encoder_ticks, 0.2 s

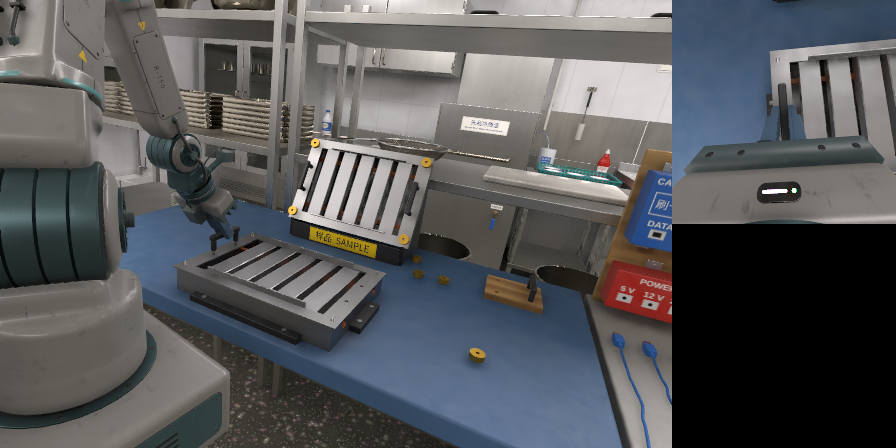R joints -62 24 -26 139 32 -13 -2, 440 226 912, 55 9 -83, 16 -99 0, 11. Torso joints 529. Base. Camera -63 -400 1221, 79 53 -32, 58 -81 11
1345,2326,1755,3628,2410,1902,2030,11,529,0,0,2048

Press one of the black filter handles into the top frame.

1365,2334,1776,3630,2397,1889,2043,0,529,0,0,2048
